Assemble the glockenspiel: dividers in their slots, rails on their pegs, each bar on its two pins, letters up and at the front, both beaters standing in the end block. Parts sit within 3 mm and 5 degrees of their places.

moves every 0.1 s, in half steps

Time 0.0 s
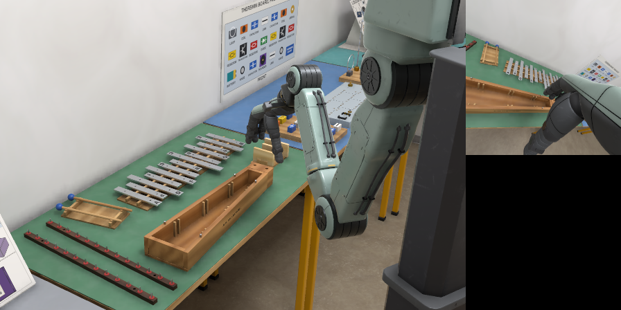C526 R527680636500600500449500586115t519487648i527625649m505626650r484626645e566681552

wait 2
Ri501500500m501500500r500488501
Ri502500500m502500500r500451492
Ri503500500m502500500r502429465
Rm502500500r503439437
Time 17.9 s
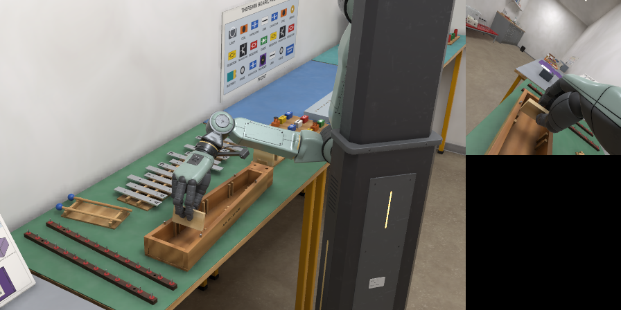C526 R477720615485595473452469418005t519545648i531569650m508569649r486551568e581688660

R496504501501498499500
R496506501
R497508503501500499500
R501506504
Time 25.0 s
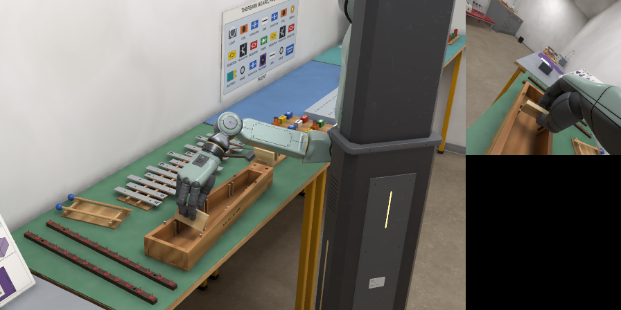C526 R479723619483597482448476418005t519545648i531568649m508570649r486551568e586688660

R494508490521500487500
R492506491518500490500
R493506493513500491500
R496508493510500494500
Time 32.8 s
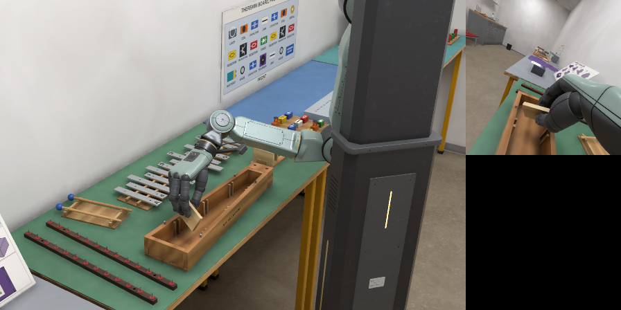C526 R476719616494594466435470430005t520544649i531568650m508568649r486551568e581688660

R500500500496494496500
R499500499494490490500t501512496m500495498
R494500500490484482500
R492502499486478478500
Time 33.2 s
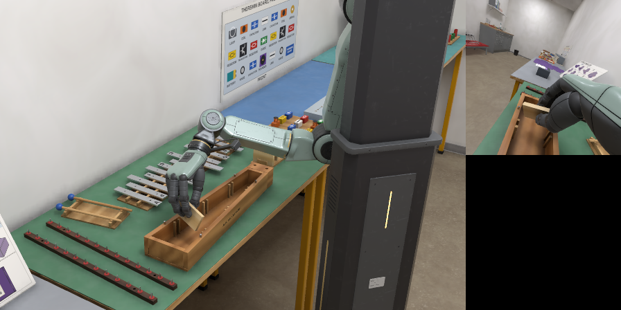C526 R476719616506592460439472426005t520544649i531568650m508568649r486551568e574688661

R490504498484474476500
R492506497486474475500
R493506498487476477500
R494506500490482480500
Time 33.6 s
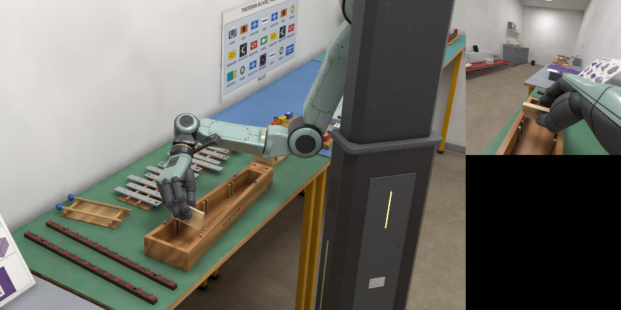C526 R476720615530584454449474418005t520544649i531568650m508568649r486551568e557684662

R496504498495488486500
R499502499498492491500
R501502499499496496500
R500500500
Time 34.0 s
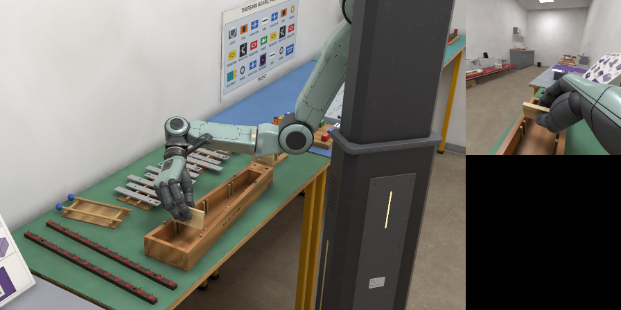C526 R476721615538581454452475416005t520544649i531568650m508568649r486551568e550682663

hold
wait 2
R500502500499500501500
R500508500
R503510500499502501500
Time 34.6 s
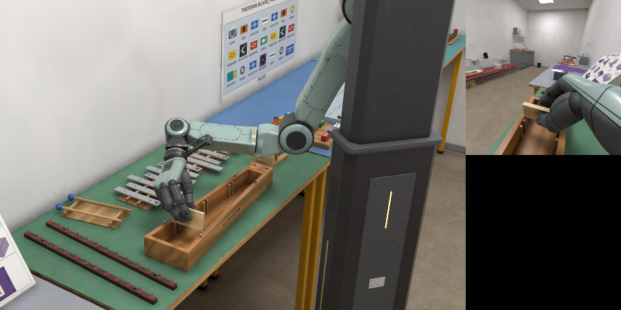C526 R476722615537580454452474416005t520544649i531568650m508568649r486551568e551682663

R501510501
R503508503
R504502507t500512496
R505500509
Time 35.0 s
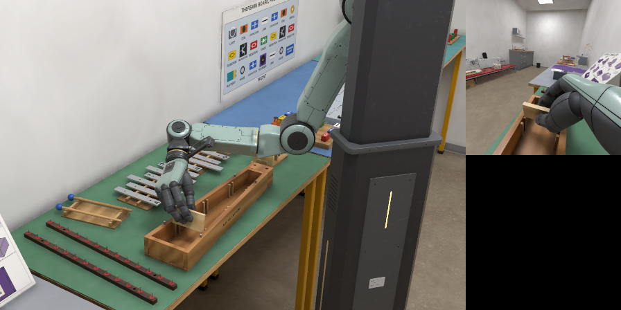C526 R477723616536581453452473417005t519544649i531568650m508568649r486551568e552682663

R506502510
R506504510
R505504509
R505504509
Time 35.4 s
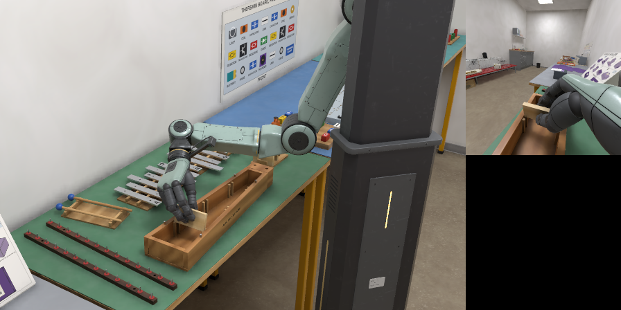C526 R478724618536580453451473417005t519544648i531568650m508568649r486551568e553682663

R505502509
R505502506501500499500
R500504500510500494500
R498506494518500490500
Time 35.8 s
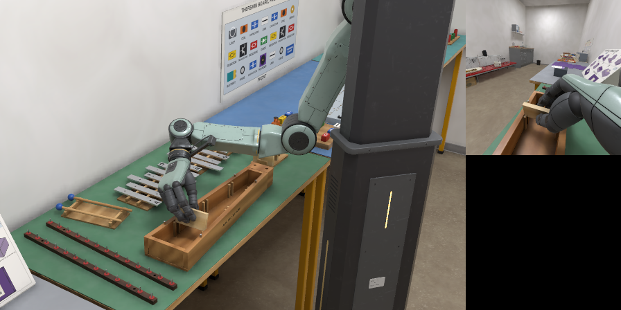C526 R478725619539582457451479416006t519544648i531568650m508569650r486551568e553682663

R495508491521498487500
R495508491518498490500
R496508493515500492500
R498508494510502494500
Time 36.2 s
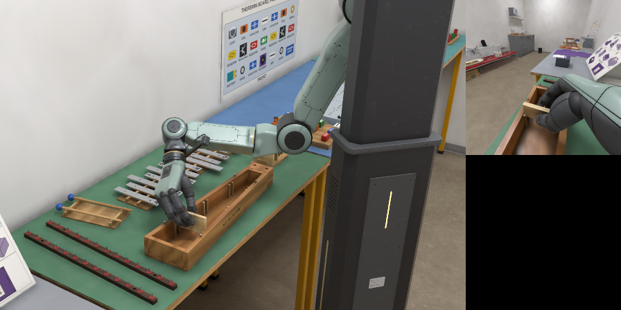C526 R478727617545583468450494414005t519544648i531568650m508569649r486551568e549681662

R498510494509500495500
R497510497
R499510499
R500510500
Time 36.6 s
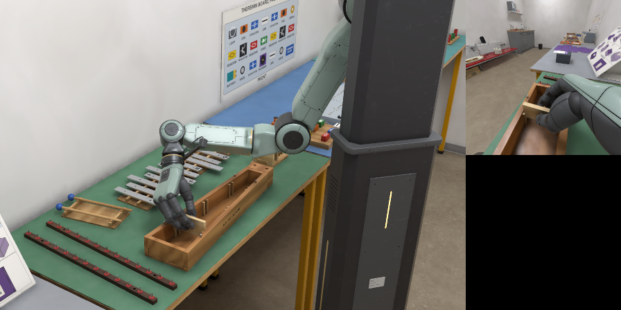C526 R477729617547583470450497413005t519544649i531568650m508568649r486551568e548680661

R501506501
hold
R500500500
hold
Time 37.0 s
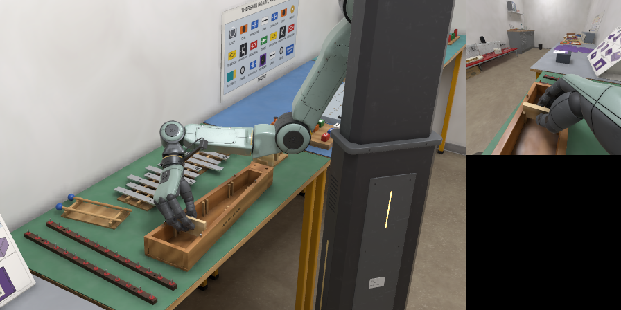C526 R477730617547583470450497413005t519544649i531568650m508568649r486551568e548680661

hold
R500502500503500500500
R500504500504500502500
R501506499507500505500
R503504497510500515500
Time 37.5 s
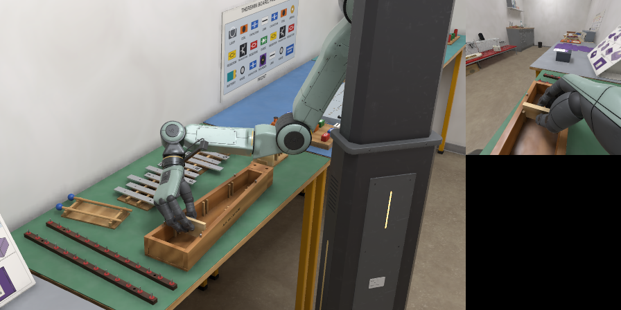C526 R477731617545585473450499413005t519544648i531568650m508568649r486551568e549681661

R504504496514500522500
R507506496515500526500
R507506496515500526500
R507508496515500526500
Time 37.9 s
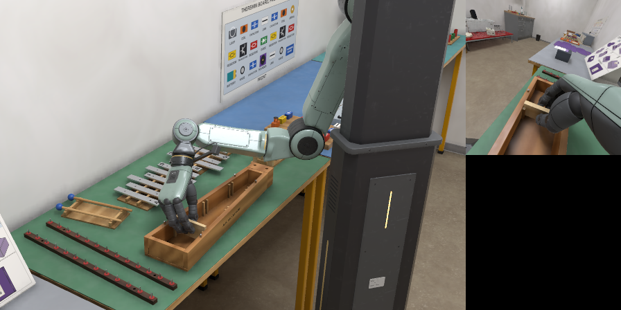C526 R478732617528594483450499414005t519544648i531568649m508569650r486551568e558684659

R506508498515500526500
R504510496514500525500
R504510496511500522500
R506510498510500518500
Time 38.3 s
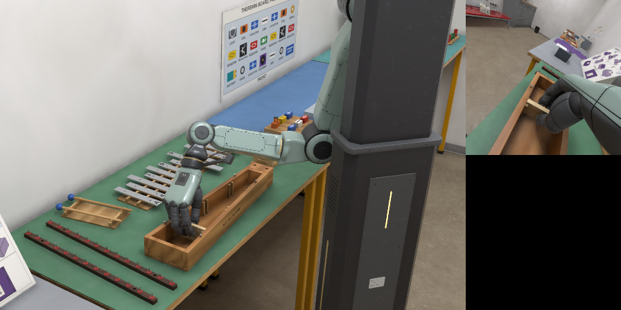C526 R478735617510599493450499414005t519544648i531568649m508569650r486551568e568687658

R504506499506500510500
R501504499
R500502500501500501500
hold
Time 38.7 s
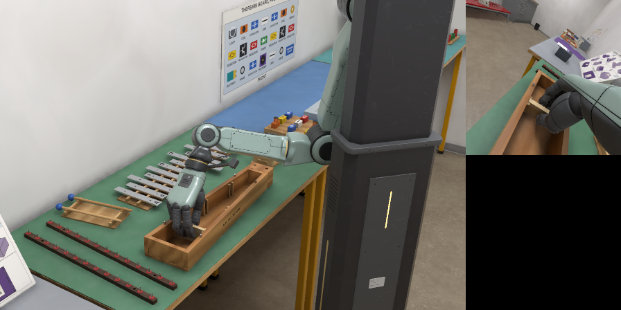C526 R478735617505600496450499414005t519544648i531568649m508569650r486551568e571687658

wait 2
Rt501507498i500497499m500496498
R500500500t500501500i500499500m500499500
Rt500499500i500501500m500501500
hold
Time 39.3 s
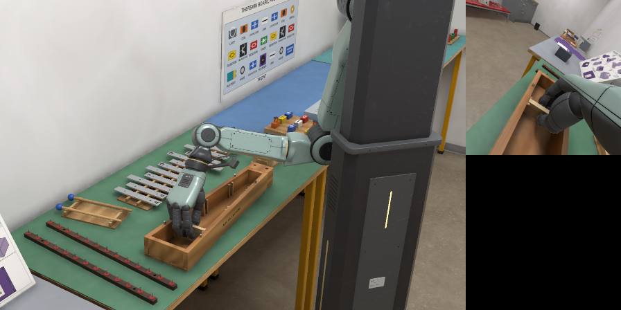C526 R478735617505600496450499414009t519542649i531569650m508570650r486551568e571687658

Rt500499500i500501500m500501500
Ri500501500m500501500
R500498500t500496500i500505500m500505500
Rt501493500i500507500m500507500r500498505
Rr500497508
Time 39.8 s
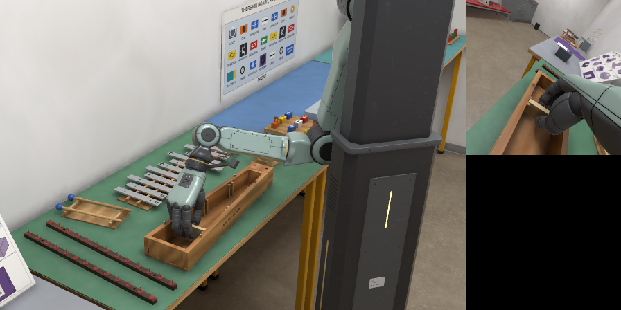C526 R478735617505600497450499414016t519539649i531574650m508574650r486551568e571687658

Rr500498509
Rr500499507
R500490500
R500474500r500500503
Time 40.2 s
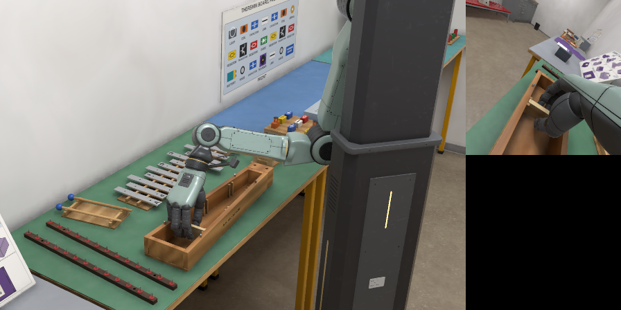C526 R478734617505600496450499414023t519535649i531577650m508577650r486548578e571687658

R500458500
R500452500
R502452506500504500500
R506456519500512500500
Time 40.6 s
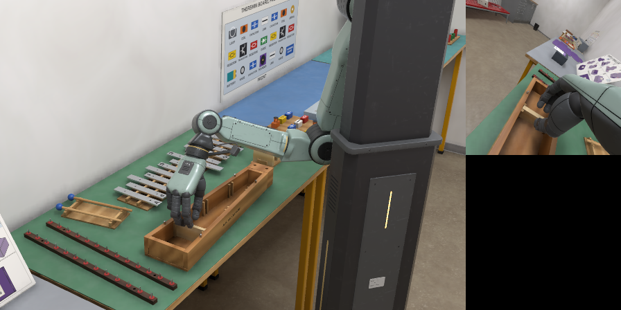C526 R478725617504600497448499414023t519535649i531577650m508577650r486548580e570687658

R515466541503528500500
R524478567506546500500
R530488585506558500500
R531494595507566499500
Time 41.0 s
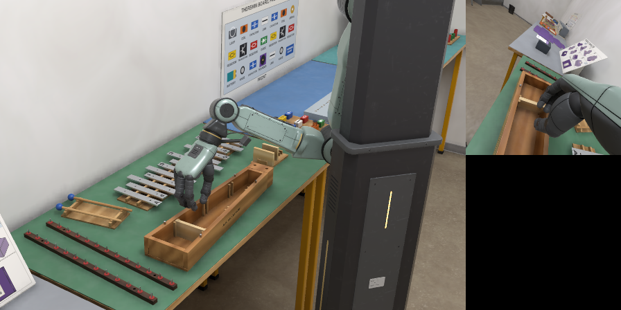C526 R483719631503600498424501435023t519535649i531577650m508577650r486548580e582688660

R530498597509568498500
R528498598510568496500
R529498600510568494500
R531498598509568492500
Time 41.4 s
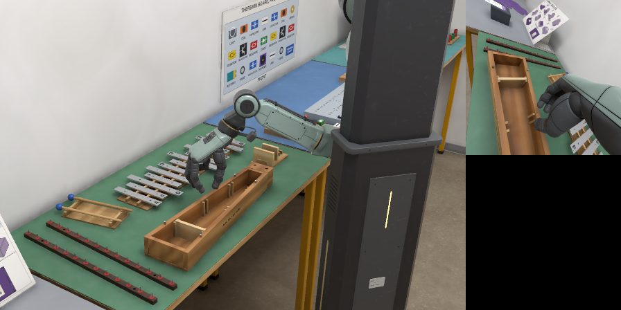C526 R489718653506600501402506482023t519535649i531577650m508577650r486548580e596688660

R532500600507568493500
R534500601506568492500
R535500603505568493500
R538500603505570493500
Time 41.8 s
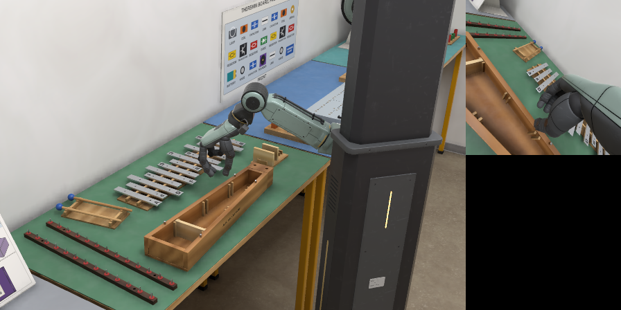C526 R497718675511599499406511534023t519535649i531577650m508577650r486548580e600688658

R542502602503570495500
R546502601503568497500
R550504602504568499500
R555504601504570499500
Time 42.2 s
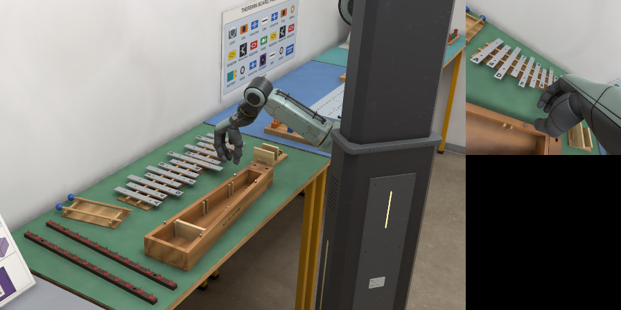C526 R507718697511599493437512576023t519535649i531577650m508577650r486548580e600688656

R556506600506570500500
R561506599507568502500
R563506599510568502500
R565506597511568501500
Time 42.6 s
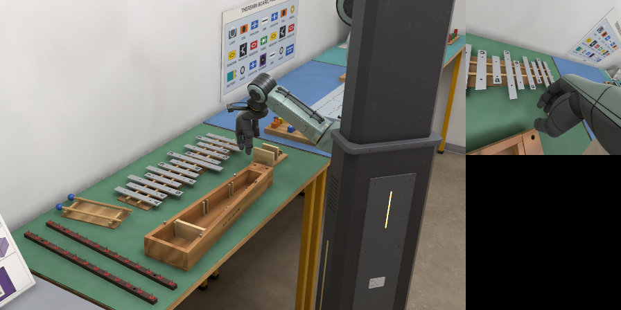C526 R519719719504600492484509598023t519535649i531577650m508577650r486548580e597688655

R566508596511568501500
R566510596511568501500
R563512589511564498500
R556516576510554496500
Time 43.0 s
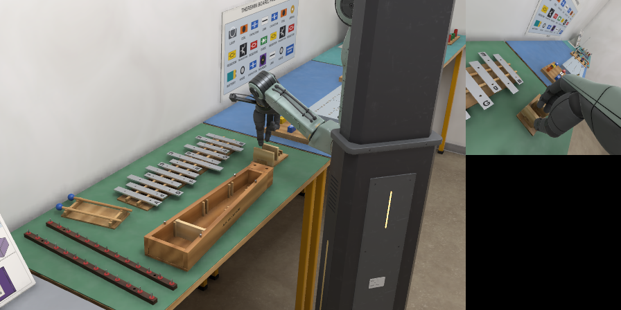C526 R533721740500600498534502594023t519535649i531577650m508577650r486548580e590688658

R542518556510540496500
R525522534507524496500
R512518516503512497500
R505508506
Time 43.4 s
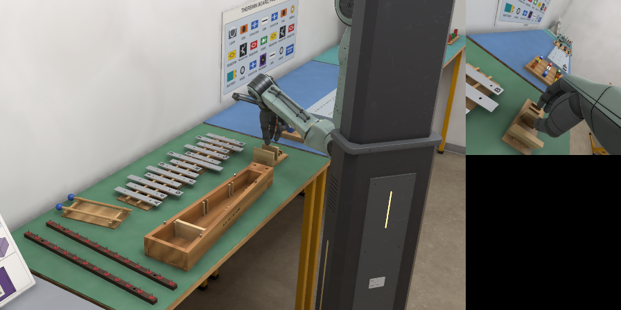C526 R540725749501600501553498585023t519535649i531577650m508577650r486548580e587688661

hold
R500502500501500499500
hold
hold
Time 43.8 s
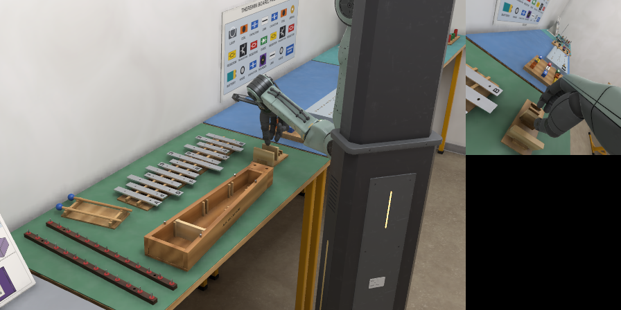C526 R540725749501600502553497585023t519535649i531577650m508577650r486548580e587688661

hold
R500510500
R501520499
R500524497
